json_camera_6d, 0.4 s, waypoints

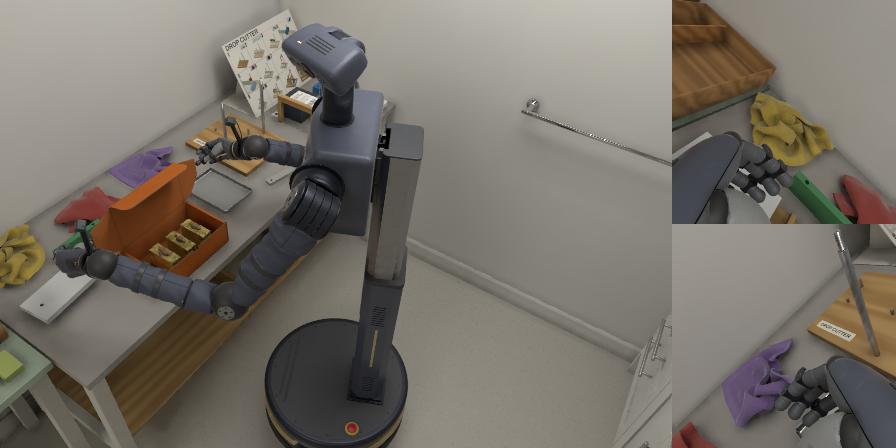R -430 -210 1791, -89 44 15, -12 -54 83, 45, tips 14 17 125, 21 76 126, 4 77 125, -13 77 122, -28 79 110. L -687 58 1507, -17 -30 94, 95 -31 8, 44, tips 15 -18 125, 21 -76 126, 4 -76 125, -12 -77 122, -27 -79 109. Base. Camera 1312, 4 -71 -70
{"right": {"position": [-0.430, -0.210, 1.791], "rotation": [-0.446, -0.720, -0.532, -0.123, -0.540, 0.833], "gripper": 0.045, "thumb": [0.014, 0.017, 0.125], "index": [0.021, 0.076, 0.126], "middle": [0.004, 0.077, 0.125], "ring": [-0.013, 0.077, 0.122], "little": [-0.028, 0.079, 0.110]}, "left": {"position": [-0.687, 0.058, 1.507], "rotation": [-0.266, -0.904, -0.334, 0.948, -0.308, 0.078], "gripper": 0.044, "thumb": [0.015, -0.018, 0.125], "index": [0.021, -0.076, 0.126], "middle": [0.004, -0.076, 0.125], "ring": [-0.012, -0.077, 0.122], "little": [-0.027, -0.079, 0.109]}, "base": [0.000, 0.000, 0.000]}

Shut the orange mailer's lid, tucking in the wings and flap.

{"right": {"position": [-0.430, -0.191, 1.774], "rotation": [-0.507, -0.698, -0.506, -0.105, -0.533, 0.840], "gripper": 0.044, "thumb": [0.015, 0.017, 0.125], "index": [0.021, 0.077, 0.126], "middle": [0.004, 0.077, 0.125], "ring": [-0.013, 0.077, 0.122], "little": [-0.028, 0.080, 0.109]}, "left": {"position": [-0.665, 0.051, 1.516], "rotation": [-0.302, -0.912, -0.276, 0.940, -0.334, 0.073], "gripper": 0.045, "thumb": [0.015, -0.016, 0.125], "index": [0.021, -0.076, 0.126], "middle": [0.004, -0.076, 0.125], "ring": [-0.012, -0.077, 0.122], "little": [-0.027, -0.079, 0.109]}, "base": [0.000, 0.000, 0.000]}
